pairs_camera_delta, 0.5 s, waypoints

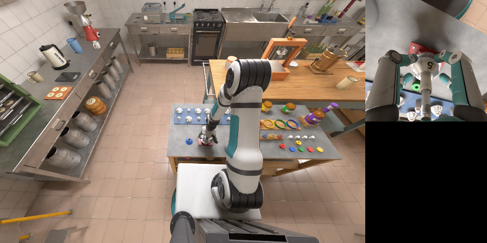R 187 126 957, 0 56 83, -83 -46 31, 67, tips 0 -42 146, 39 -13 146, 24 34 146, -25 33 147, -39 -13 146. Base. Camera 929, 0 -55 -83

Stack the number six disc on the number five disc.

position x=+0 y=-58 z=-69 grip=+1 thumb thumb_x=+0 thumb_y=+1 thumb_z=+0 index index_x=-1 index_y=+0 index_z=+0 middle middle_x=+0 middle_y=+0 middle_z=+0 ring ring_x=+0 ring_y=+1 ring_z=+0 little little_x=-1 little_y=+0 little_z=+0 | base forward=+0 left=+0 turn_left=+0.0
